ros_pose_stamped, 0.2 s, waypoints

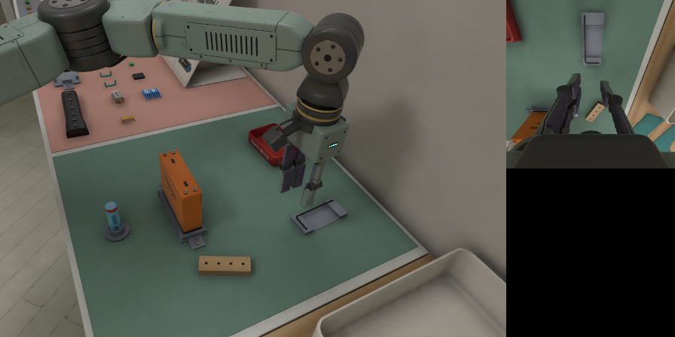R 816 -113 106, -1 -1 -100, 8 -100 1, 34. Base. Camera 499 -463 551, 40 63 -66, 88 -47 9
pose: {position: {x: 0.8165, y: -0.1129, z: 0.1062}, orientation: {x: 0.999, y: 0.038, z: -0.007, w: 0.003}}
gripper: {position: 0.0335}
base: {forward: 0.0000, left: 0.0000, turn_left: 0.000}

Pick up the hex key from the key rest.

pose: {position: {x: 0.8586, y: -0.0992, z: 0.0872}, orientation: {x: 0.999, y: 0.042, z: 0.000, w: -0.002}}
base: {forward: -0.0002, left: 0.0000, turn_left: 0.000}
